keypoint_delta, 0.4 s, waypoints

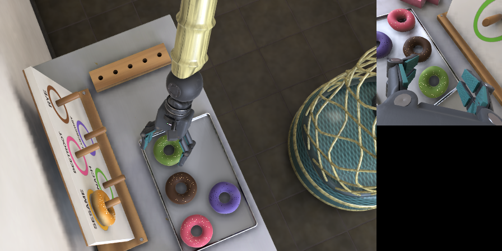R -59 1350 283, -23 83 -51, -91 1 42, 95. Camera 1428, 0 97 25, 100 0 0

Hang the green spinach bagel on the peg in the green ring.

R503548499
